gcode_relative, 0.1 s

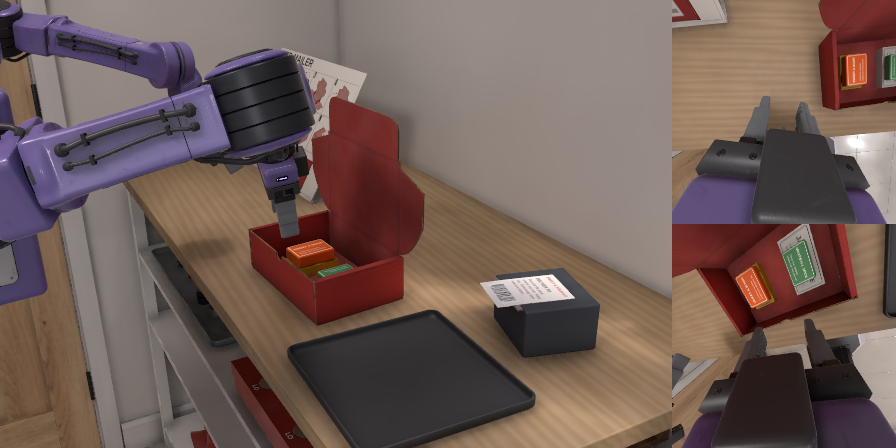R 509 -30 149, 20 23 -95, -26 -93 -27, 56. L 537 236 165, 43 -13 -89, -31 -95 -2, 39. Base. Camera 26 -1025 596, 46 80 -39, 86 -51 -3

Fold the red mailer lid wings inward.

T1 G91 G1 X1.1 Y-14.6 Z7.1 A5.1 B2.0 C-3.3 S52.9
T2 G91 G1 X8.2 Y-1.2 Z6.6 A-0.1 B0.5 C-4.4 S38.9
